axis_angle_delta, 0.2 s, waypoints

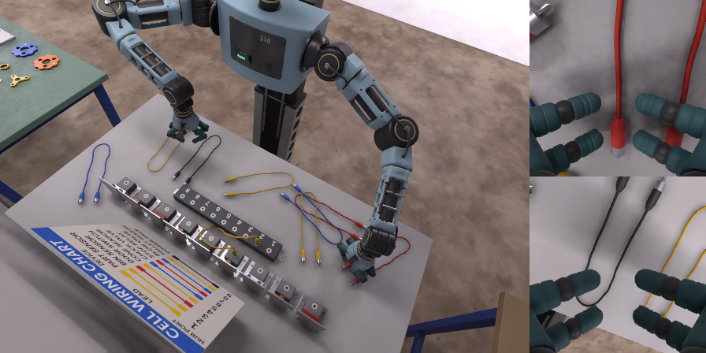R 354 -117 126, 0 0 -100, 50 -87 0, 25, tips 19 -21 109, 19 21 109, -19 21 109, -19 -21 109. L 396 576 0, 0 -1 -100, 50 86 -1, 25, tips 19 21 109, 19 -20 109, -19 -20 109, -19 21 109. Base. Camera 807 419 930, -49 -24 -84, -52 85 6

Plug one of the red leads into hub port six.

right position: 0.0 0.0 0.0; rotation: 0.40 0.18 -0.90 0.3; gripper: 2.5; thumb: 0.0 -0.1 0.0; index: 0.0 0.0 0.0; middle: 0.0 0.0 0.0; ring: 0.0 0.0 0.0
left position: 0.0 0.0 -0.8; rotation: 0.92 -0.40 0.04 0.3; gripper: 0.9; thumb: 0.0 -0.9 0.0; index: 0.0 0.9 0.0; middle: 0.0 0.9 0.0; ring: 0.0 -0.8 0.0
base: 0.0 -0.1 -0.1
